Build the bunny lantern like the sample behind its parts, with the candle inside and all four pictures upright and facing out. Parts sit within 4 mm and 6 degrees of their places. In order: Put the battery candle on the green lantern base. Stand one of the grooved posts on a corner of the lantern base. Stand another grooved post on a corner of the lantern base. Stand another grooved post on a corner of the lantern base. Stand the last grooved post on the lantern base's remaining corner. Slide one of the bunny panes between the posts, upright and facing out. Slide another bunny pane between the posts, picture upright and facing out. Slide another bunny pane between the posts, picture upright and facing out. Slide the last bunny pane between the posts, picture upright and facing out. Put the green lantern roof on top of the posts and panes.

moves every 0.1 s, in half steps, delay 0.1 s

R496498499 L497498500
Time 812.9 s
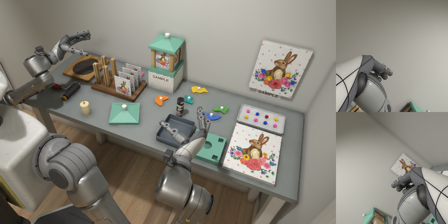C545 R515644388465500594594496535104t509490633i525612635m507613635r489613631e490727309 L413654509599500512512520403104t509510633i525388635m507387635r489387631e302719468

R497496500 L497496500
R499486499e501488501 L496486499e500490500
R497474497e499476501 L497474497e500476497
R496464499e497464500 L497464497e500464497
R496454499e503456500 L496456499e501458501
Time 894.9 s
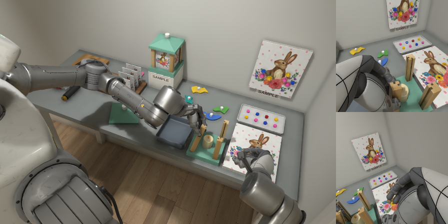C545 R564671372467567567590500544030t515527634i525574635m506574635r489574631e518686267 L537691416537588470459486410015t516466634i526434635m507435635r489453560e431654451

L485500494503500488500t498483495
L484500495503500488500t498482495
L484502495504500489500t498482495
L484502495504500489500t498482494
L484502495504500489500t498482494
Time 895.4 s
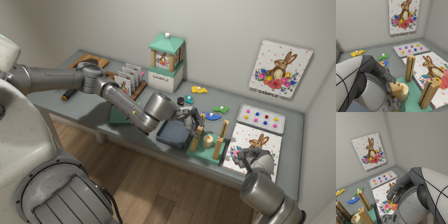C545 R564671372467567567590500544030t515527634i525574635m506574635r489574631e518686267 L534692414546585474458494409015t516466635i526434635m507435635r489453560e426658452

L484504495504500489500t498482494
L485504494504500489500t498483494
L486510495t498483494e487510500
L490514497502500496500t498482494e491506502
L493510498500500497500t498482494
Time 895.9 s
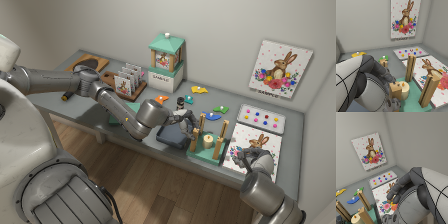C545 R564670372467567567590500544030t515527634i525574635m506574635r489574631e518685267 L531693413552582477458501409015t516466634i526434635m507435635r489453560e422663451

Lt498482495
L497500500t498482495
Lt498482494
Lt499487496i499504499m499509496
Lt499496499i500501500m500503499
Lt500501500i500499500m500499500
hold
Li500499500m500499500
Lt500501500i500499500
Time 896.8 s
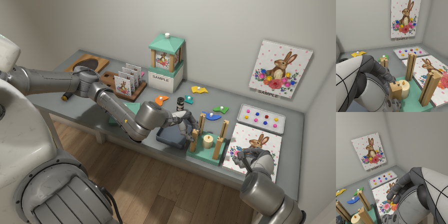C545 R564671372467567567590500544030t515527634i525574635m506574635r489574631e518686267 L531695413553582477458501409018t515468635i526433635m508433635r489453560e421663451

Lt500503500i500497500m500497500
Lt499506500i500494500m500492500r500501503
Lt499504500i500495500m499494500r500503506
Lr500503507
Lr500502507
hold
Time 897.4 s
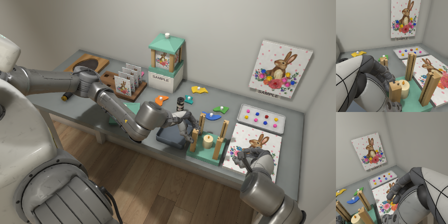C545 R564671372467567567590500544030t515527634i525574635m506574635r489574631e518686267 L531695413553582477458501409030t515473635i526426635m507426635r489456566e421663451

L497494500r500500503
L497480500
L495464504t501496500i500502500m500502500
L485448516502500506500t501493500i500505500m500505500
L471440532506500511500i500505500m500505500e498452534
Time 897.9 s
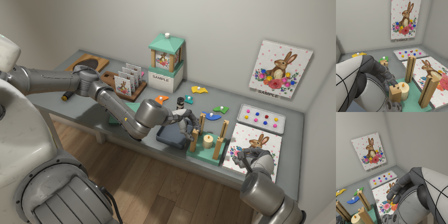C545 R564671372467567567590500544030t515527634i525574635m506574635r489574631e518686267 L531691413553582477458501409029t515472635i526427635m507427635r489457571e421662452

L452456553509500518500t501495500i499506500m500505500e482446543
L438480571511500524500t500496499i499502499m500502499e466450545
L431490579512500526500t501490497i499505498m500504498r500500498e458452544
L431492579512498526500t500500499i500501500m500501500r500500501e458452541
L431494579512498529500t499503501r500500501e460452537
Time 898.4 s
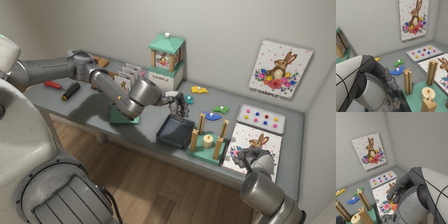C545 R564671372467567567590500544030t515527634i525574635m506574635r489574631e518685267 L518683428538591484458501409012t517462634i525434634m507434634r489457570e415650463

L433494577512498529500e460454533
L433492577512500529500e460452530
L433494580513500528500e458454527
L435494583510498523500e451460524
L440496587506498515500e441468521
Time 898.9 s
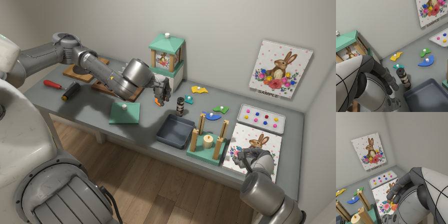C545 R564671372467567567590500544030t515527634i525574635m506574635r489574631e518686267 L499682450514599495459501409015t516465635i525434635m507434635r489457571e402637472

L444498592502498506500e429476518
L445498593498500497500e414480515
L447498597496500491500e407486509
L449500596495498486500e411486504
L450500597494498485500e416482501
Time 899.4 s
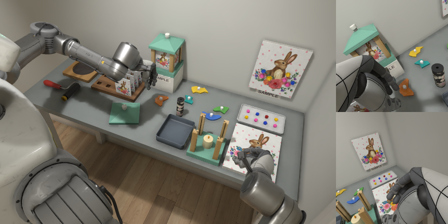C545 R564671372467567567590500544030t515527634i525574635m506574635r489574631e518686266 L484681475510599495459500409015t516465635i525434635m507434635r489457571e381631476

L450498597494498485500
L450498597495500486500
L452498596496500485500
L450498597495498484500
L451500594494498485500e457484492
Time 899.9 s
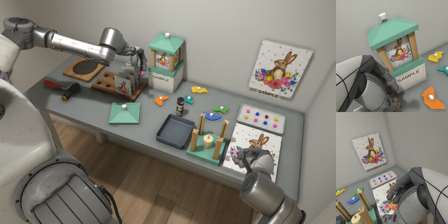C545 R564671372467567567590500544030t515527634i525574635m506574635r489574631e518686267 L472681501523597490460500408015t516465635i525434635m507434635r489457571e360626475

L452502593495498486500e468484494
L458506584496498488500
L473520550498498491500
L489530518
L498522501
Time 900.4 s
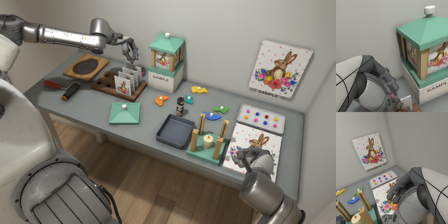C545 R564671372467567567590500544030t515527634i525574635m506574635r489574631e518686267 L462684523534593485461499408015t516465635i525434635m507434635r489457571e352624474

L499506498500500500500
hold
hold
hold
hold
L502498496
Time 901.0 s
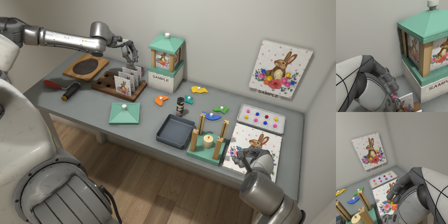C545 R564671372467567567590500544030t515527634i525574635m506574635r489574631e518686267 L462686524534593485461500408015t516465635i525434635m507434635r489457571e352626473

hold
hold
hold
L498514497
L498530497
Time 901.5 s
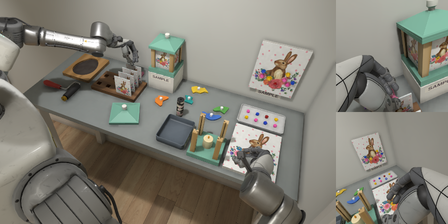C545 R564671372467567567590500544030t515527634i525574635m506574635r489574631e518685267 L462687523534593485461500408015t516465635i525434635m507434635r489457571e352626474

L498536497
L499530498502498499500
L499518498
hold
hold
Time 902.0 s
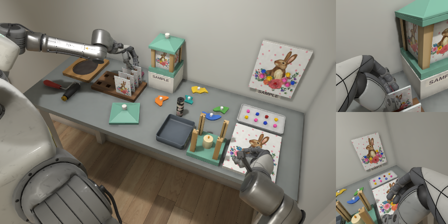C545 R564671372467567567590500544030t515527634i525574635m506574635r489574631e518686267 L462694523535593486462500408015t516465635i525434635m507434635r489457571e353631473

Lt500497500i500501500m500502500
Lt501494500i500504500m500505500
Lt501494500i500504500
Lt501495500i500505500m500505500
Lt501495500i500505500m500505500
Lt501495500i500505500m500505500
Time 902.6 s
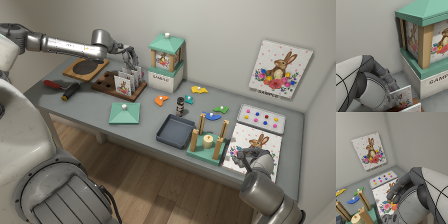C545 R564671372467567567590500544030t515527634i525574635m506574635r489574631e518686267 L462694523535593486462500408003t517459635i525439635m507439635r489457571e353631473

Lt500499500m500501500
Lt501494498i499502499m500502499r500500499
Lt501489496i499503498m500504497r500500497
Lt501487495i499504498m500505497
L499496498t501488496i499505498r500500497
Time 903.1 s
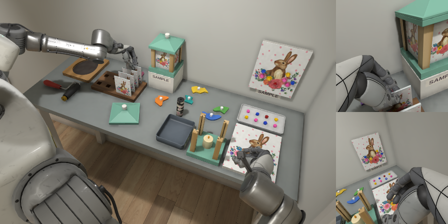C545 R564671372467567567590500544030t515527634i525574635m506574635r489574631e518686267 L462694523535593486462500408000t517457635i525441636m507441636r489457570e353631473

L498480497t501488496i499506498m499507497r500500497
L498458497t501489496r500500497
L499428498t501488496r500500497
L500406497e499442508
L499392496t501488496m500505498r500499497
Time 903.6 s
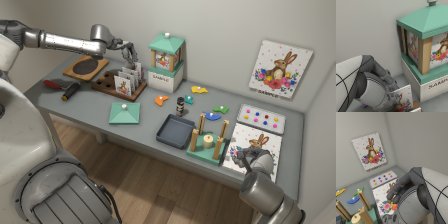C545 R564671372467567567590500544030t515527634i525574635m506574635r489574631e518686267 L462686523535593486462500408000t517456634i526441635m507442635r489457565e352627473

L501388492501500502500
L512392473
L524408452502500499500t501488496m499506497r500499498
L539438428
L549468411e533496510
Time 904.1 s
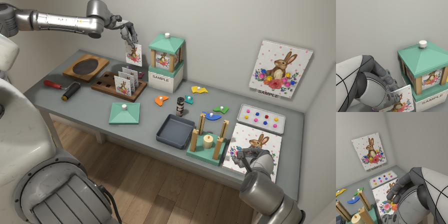C545 R564671372467567567590500544030t515527634i525574635m506574635r489574631e518685267 L465659518535593487462502407000t517456634i526441635m507442636r489455562e351612474

L554486402t501488496r500499499
L555496399500500500500
L556498398502500499500
L555498399
L555500399e574520509
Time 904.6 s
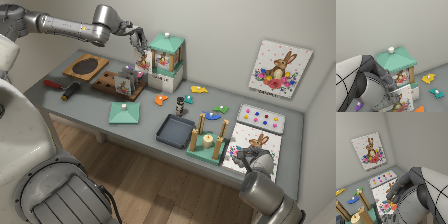C545 R564671372467567567590500544030t515527634i525574635m506574635r489574631e518685267 L479655493536593489463503407000t517456634i526441635m507442635r489454560e361615477

L555500399500500500500t501488496e580516507
L555500399t501488496
L556498401t501488496
L558498404502500499500t501488496
L559500406t501488496e605516487
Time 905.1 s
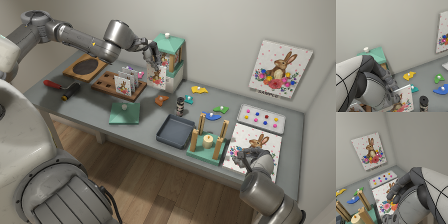C545 R564671372467567567590500544030t515527634i525574635m506574635r489574631e518686267 L494655466536593489463504407000t517456634i526441635m507442635r489454560e383621478

L562498406t501488496i498506498e612508479
L566498408t501488496e614506472
L569500411t501488496
L569498411502500499500t501488496
L571498415t501488496
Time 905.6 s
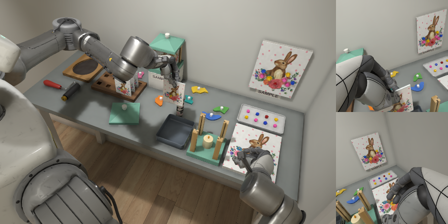C545 R564671372467567567590500544030t515527634i525574635m506574635r489574631e518686267 L512655441536593490463504407000t517456634i525441636m507442635r489454560e412624472

L572498416502500499500t501488496e602496446
L572498416t501488496e597494440
L571496417502500499500t501488496e591492437
L572498419t501489496
L565502427t500489496
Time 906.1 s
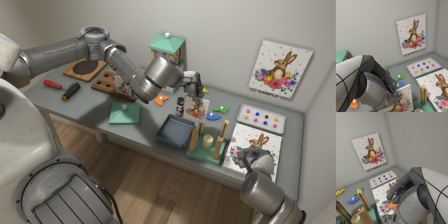C545 R564671372467567567590500544030t515527634i525574635m506574635r489574631e518685267 L533655418536593492464506407000t517456634i525441636m507442635r489454560e439624457

L541512452500500497500t500488496
L519522478t500488496
L502516496t500488496
Lt500488496
L496498501t500488496
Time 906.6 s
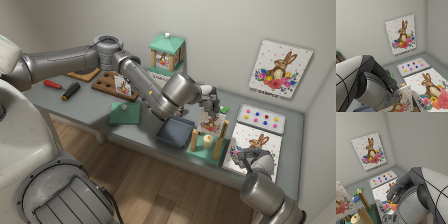C545 R564671372467567567590500544030t515527634i525574635m506574635r489574631e518686267 L544659407537593492464506407000t517456634i525441636m507442635r489454560e450626446

Lt500488496
Lt500488496
Lt500489496
L494498502t500489496
Lt500488496
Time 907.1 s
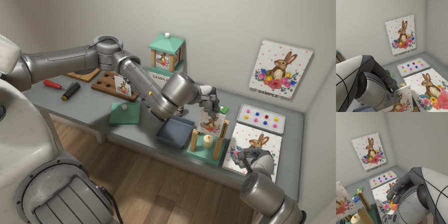C545 R564671372467567567590500544030t515527634i525574635m506574635r489574631e518686267 L544659407537593492464507407000t517456634i525441636m507442635r489454560e450626446

Lt500488496
L496496501t500489496
Lt500489496
Lt500489496
L497498500500502500500t500488496
L494498499502504499500t500488496m500505498
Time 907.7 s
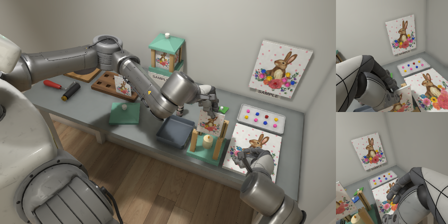C545 R564671372467567567590500544030t515527634i525574635m506574635r489574631e518686267 L543659407537593492463506407000t517456634i525441636m507442635r489454560e450626447

L494498499500506497500t500489496
L494500499500508497500t499489496e495496506
L496502501t499489496
L497506500500504500500t499489496
L497510500500502500500t499488496
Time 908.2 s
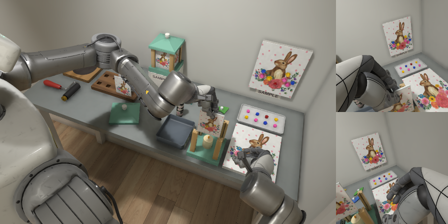C545 R564671372467567567590500544030t515527634i525574635m506574635r489574631e518685267 L543659407538592491459508409000t517456634i525441636m507442635r489454560e448626448

L497512500t499488496
L497510500t499489496
Lt499489496
Lt499489496
Lt499489496
Lt499489496
L496506498t499489496
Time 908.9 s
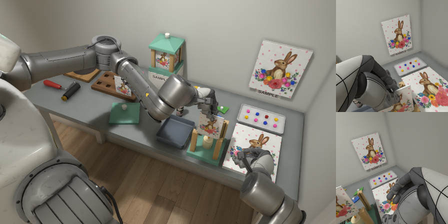C545 R564671372467567567590500544030t515527634i525574635m506574635r489574631e518686267 L543662407538592490458508409000t517457634i525441636m507442635r489454560e448627448

L496522498t499489496
L496540501t499489496
L497554502t499489496e496528495
L497564500t499489496e497530492
L498566497t499489496e497534490
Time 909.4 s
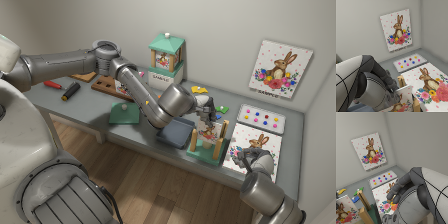C545 R564671372467567567590500544030t515527634i525574635m506574635r489574631e518686267 L543672407538592491458508409000t517457634i525441636m507442635r489454560e447632448

L497564500500498500500t499489496e496534491
L496562501t499489496
L496552501t499489496
L496534498t499489496m499505497
L497518500t499489496
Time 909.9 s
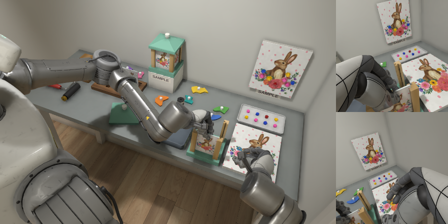C545 R564671372467567567590500544030t515527634i525574635m506574635r489574631e518686267 L543688407537592491459508409000t517457634i525441636m507442635r489454560e445641446

L497506500t499489497i500506498
Lt499488497
Lt499488496
Lt499488496
Lt499494498i499503499m500503499
Lt500501500i499500500m500501500
Li500499500m500499500
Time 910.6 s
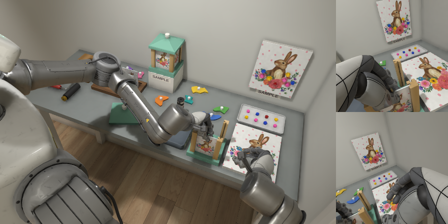C545 R564671372467567567590500544030t515527634i525574635m506574635r489574631e518686267 L543690407537592491459508409000t517457635i526441636m507442635r489454560e445643445

L497500500t500501500
Li500499500m500499500
Lt500501500i500499500m500499500
Lt499505500i500495500m500495500r500500501
Lt499506500i500494500m500494500r500502505
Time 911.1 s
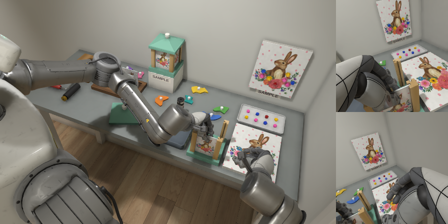C545 R564671372467567567590500544030t515527634i525574635m506574635r489574631e518686267 L543690407537592491459508409003t517459635i526439636m507440635r489454560e445643445

Li500496500m500496500r500501506
Lr500501506
Lt500500499r500501506
hold
L497488500r500501503
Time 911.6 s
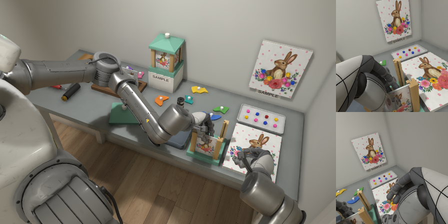C545 R564671372467567567590500544030t515527634i525574635m506574635r489574631e518686267 L543690407537592491459508409013t516464634i526434636m507435635r489456569e445643445

L497470500
L486456515504500505500m500499500e502468513
L469448538505498514500e493452528
L451452559508498521500e482448539
L441464574509498526500e472452543
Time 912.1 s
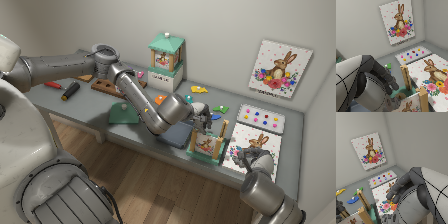C545 R565671372467567567590500544030t515527634i525574635m506574635r489574631e518685267 L539681412532595494459508409013t516464634i526434636m507434635r489457571e444637448

L435478581509498526500e462466543
L433490585508496524500e457470542
L432498586508498524500e450476543
L432498583508498521500e450474540
L432498583506498518500e444478539
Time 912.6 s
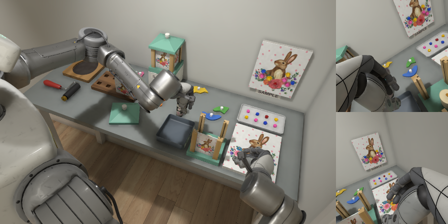C545 R564671372467567567590500544030t515527634i525574635m506574635r489574631e518686267 L521678435511599502459506409014t516464634i526434636m507434635r489457571e433627461

L431498584504498515500e439480538
L431498584503498510500e429484538
L431500584502500509500e426484535
L431500584500500503500e414486535
L429500585
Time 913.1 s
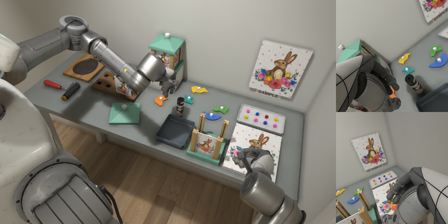C545 R564671372467567567590500544030t515527634i525574635m506574635r489574631e518686267 L503678458500600505460504409014t516464634i526434636m507434635r489457571e415622471

L429502585495498494500
L429504585493500490500
L427504587492500486500e382490516
L425504586491500482500
L425506586490500480500
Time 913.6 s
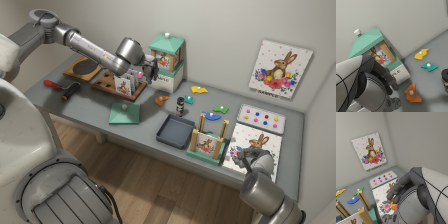C545 R564671372467567567590500544030t515527634i525574635m506574635r489574631e518686266 L485679481509600499460503408014t516464634i526434636m507434635r489457571e386620478

L426506585490500480500
L429506585490498480500e400490487
L429506585490498480500e414484485
L428506584490500480500e418484481
L430510580491500482500e434492482
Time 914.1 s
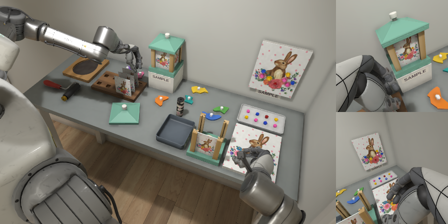C545 R564671372467567567590500544030t515527634i525574635m506574635r489574631e518685267 L466681504526596489461501408014t516464634i526434636m507434635r489457571e357617476

L447516562494498485500e458500487
L474528532
L493528508500500497500
L500514497
L499502496500500500500
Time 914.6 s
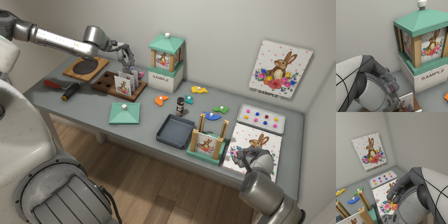C545 R564671372467567567590500544030t515527634i525574635m506574635r489574631e519686267 L458687515535593486461500408014t516464634i526434636m507434635r489457571e347618473

hold
hold
L500512500
L502528499
L502536499
